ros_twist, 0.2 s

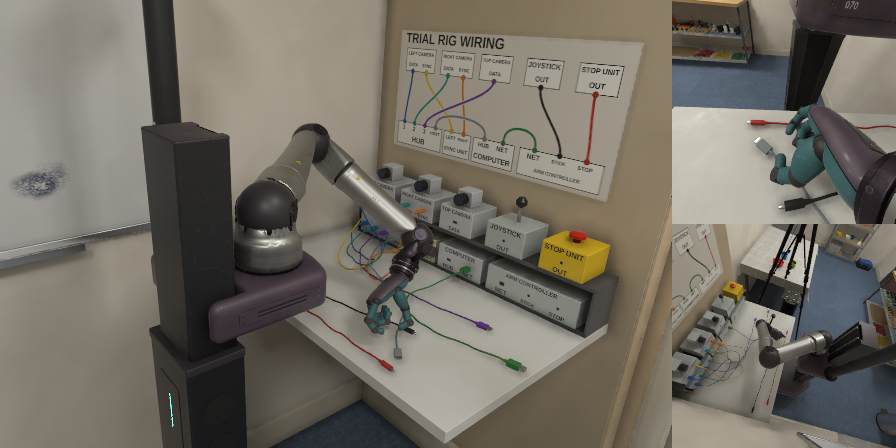R 305 -126 33, -16 -49 -86, -95 32 -1, 20, tips 17 22 106, 17 72 108, 6 44 74, -10 40 66, -22 39 60. Base. Camera -447 -806 683, 60 71 -36, 77 -64 4

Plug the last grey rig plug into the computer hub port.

twist: {linear: {x: -0.018, y: -0.071, z: -0.047}, angular: {x: 0.02, y: 0.04, z: -0.24}}
gripper: {position: 0.020}
thumb: {thumb_x: 0.000, thumb_y: 0.000, thumb_z: 0.000}
index: {index_x: 0.000, index_y: 0.000, index_z: 0.000}
middle: {middle_x: 0.000, middle_y: 0.000, middle_z: 0.000}
ring: {ring_x: 0.000, ring_y: 0.000, ring_z: 0.000}
little: {little_x: 0.000, little_y: 0.000, little_z: 0.000}
cmd_vel: {linear: {x: 0.000, y: 0.000}, angular: {z: 0.00}}
